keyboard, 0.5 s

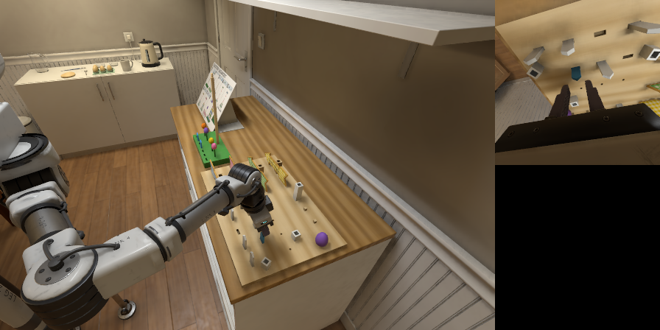R 51 590 443, 25 96 10, -37 0 93, 30. Base. Camera 1498, 0 62 78, 100 -1 0

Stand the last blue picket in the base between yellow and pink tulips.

> f34 s1 k1
